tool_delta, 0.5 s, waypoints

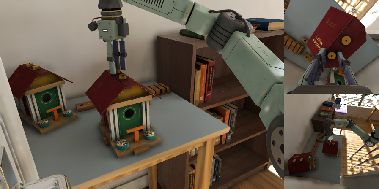R -92 200 671, 0 100 0, -41 0 -91, 34. Base. Camera 432, -2 41 91, 100 4 0

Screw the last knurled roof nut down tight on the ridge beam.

R500500501500500614466 B500500500
